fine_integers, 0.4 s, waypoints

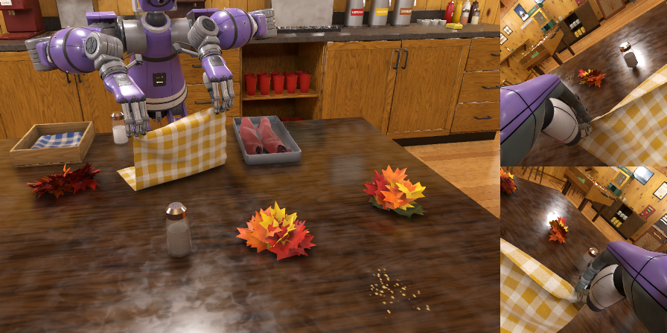R 725 -147 924, 15 4 -99, 95 26 15, 0, tips 15 47 121, 22 54 124, 4 56 124, -13 53 122. L 667 67 939, 15 1 -99, -99 -9 -15, 0, tips 16 -45 122, 22 -58 126, 4 -55 124, -12 -52 122. Base. Camera 1648 -202 1258, -84 31 -44, 35 94 0
72454,-14663,92356,18462,24214,1878,0,1502,4713,12126,2155,5425,12411,445,5590,12401,-1273,5262,12171,66665,6670,93884,-22364,20434,-1532,0,1597,-4466,12214,2160,-5808,12556,410,-5452,12382,-1245,-5168,12166,0,0,0

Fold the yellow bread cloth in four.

74815,-14043,91156,18437,24159,1947,0,1769,5775,11670,2056,4621,12078,471,5149,12209,-1273,5322,12170,69026,7289,92684,-22322,20410,-1613,0,1769,-5846,11613,2011,-4546,12079,435,-5096,12213,-1246,-5208,12168,70,30,4
